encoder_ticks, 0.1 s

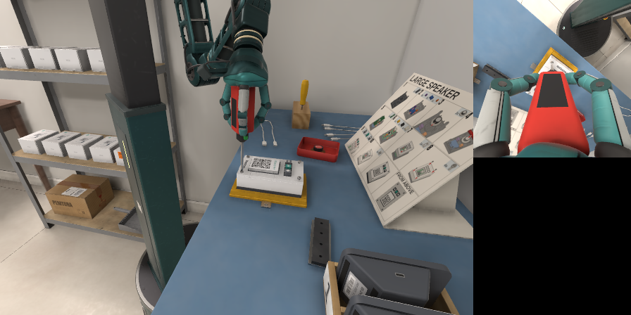R joints 89 6 125 -28 -99 -149, 32 -339 1041, -2 1 -100, 69 73 -1, 37, tips 0 -29 151, 26 15 151, -18 11 151. Torso joints 826. Base. Camera -290 -746 1239, 52 71 -48, 81 -59 0
3061,2119,3472,1729,917,354,37,0,-29,151,26,15,151,-18,11,151,826,0,0,2048

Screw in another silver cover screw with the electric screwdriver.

3063,2116,3470,1736,921,345,23,0,3,135,-11,-8,126,16,-11,123,825,0,0,2048
